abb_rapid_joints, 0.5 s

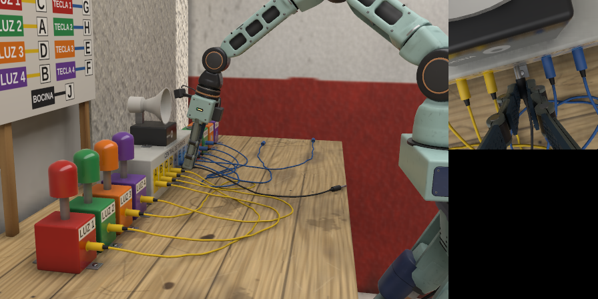R joints 41 50 30 87 -29 36 2, 623 -205 863, 25 0 -97, -6 -100 -2, 12. Torso joints 350. Base. Camera 348 1149 1205, 13 -97 -22, -99 -14 1
MoveAbsJ [41.1,50.2,29.7,87.1,-28.9,36.2,1.7], vmax, fine, tool0;
g_MoveTo 12.3;
Set_torso [350.0];
Set_base [0.0,0.0,0.0];

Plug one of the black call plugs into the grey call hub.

MoveAbsJ [39.0,53.0,29.5,81.0,-28.7,38.7,1.3], vmax, fine, tool0;
g_MoveTo 0.0;
